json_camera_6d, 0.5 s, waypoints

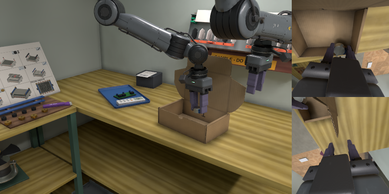R 388 -30 980, -4 94 35, 72 -21 66, 45. L 202 43 1045, 7 96 28, 54 20 -81, 39. Base. Camera 512, 0 -94 -35
{"right": {"position": [0.388, -0.030, 0.980], "rotation": [-0.691, -0.283, 0.665, 0.721, -0.213, 0.659], "gripper": 0.045}, "left": {"position": [0.202, 0.043, 1.045], "rotation": [0.836, -0.209, 0.507, 0.544, 0.199, -0.815], "gripper": 0.039}, "base": [0.000, 0.000, 0.000]}

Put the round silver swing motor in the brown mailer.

{"right": {"position": [0.387, -0.030, 0.980], "rotation": [-0.691, -0.283, 0.665, 0.721, -0.213, 0.659], "gripper": 0.045}, "left": {"position": [0.213, 0.116, 1.055], "rotation": [0.829, -0.212, 0.518, 0.555, 0.191, -0.810], "gripper": 0.029}, "base": [0.000, 0.000, 0.000]}
